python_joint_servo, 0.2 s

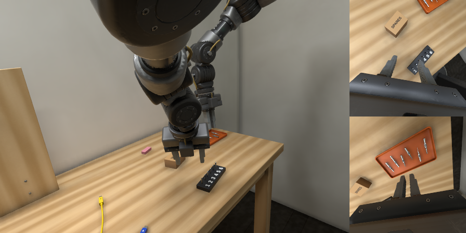R joints 75 19 -127 65 -47 12 -5, 525 -239 76, -14 9 -99, -55 -84 0, 12. L joints 59 21 -101 81 -35 -15 -110, 504 43 84, 14 -45 -88, -93 -37 4, 56. Torso joints 945. Base. Camera 300 503 369, 44 -85 -30, -90 -43 -9
right.servo_j([1.306, 0.339, -2.208, 1.136, -0.829, 0.218, -0.094])
right.gripper.move(0.012)
left.servo_j([1.038, 0.358, -1.768, 1.412, -0.612, -0.256, -1.919])
left.gripper.move(0.056)
torso.move(0.945)
base.move(0.000, 0.000, 0.000)

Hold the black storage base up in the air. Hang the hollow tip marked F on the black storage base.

right.servo_j([1.249, 0.277, -2.203, 0.993, -0.859, 0.271, -0.321])
left.servo_j([1.059, 0.323, -1.882, 1.324, -0.583, -0.032, -2.261])
